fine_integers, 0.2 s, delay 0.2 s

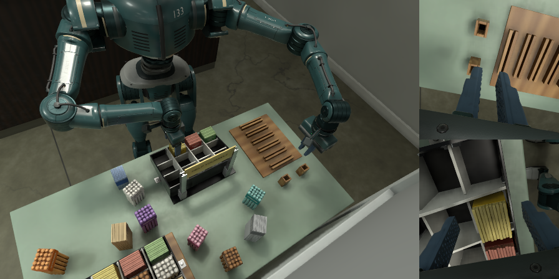R 355 -21 113, -1 2 -100, -98 -21 0, 74. L 559 400 221, 0 0 -100, -98 -21 0, 18. Base. Camera 865 -137 957, -49 26 -83, 32 94 10
35522,-2130,11327,-24317,19726,270,7389,55872,40022,22110,24449,-19717,26,1789,0,0,0

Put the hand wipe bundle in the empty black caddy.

37505,-10825,12883,-23765,19428,1396,7614,55876,39965,22140,24445,-19706,14,1789,-6,-6,0
